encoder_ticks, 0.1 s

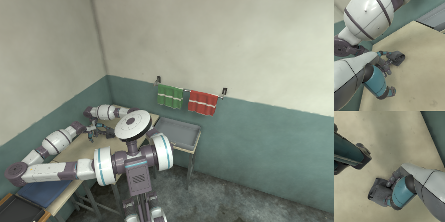R joints 126 -12 -95 54 90 -105 -13, 724 197 853, -17 -81 -56, 11 55 -83, 34, tips 21 29 153, 30 85 155, 6 83 154. L joints 140 85 -98 135 80 -60 26, 576 297 921, 0 0 -100, -89 46 0, 44, tips 22 -26 153, 30 -90 155, 6 -91 154. Torso joints 290. Base. Camera -735 39 2093, 77 -24 -59, -30 -95 1
3487,1913,967,2663,3072,854,1900,34,21,29,153,30,85,155,6,83,154,3646,3014,930,3584,2957,1367,2347,44,22,-26,153,30,-90,155,6,-91,154,290,0,0,2048

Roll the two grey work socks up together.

3489,1917,969,2669,3073,851,1902,47,21,25,153,30,91,155,6,91,154,3646,3014,930,3584,2957,1367,2347,44,21,-26,153,30,-91,155,6,-91,154,290,0,0,2048
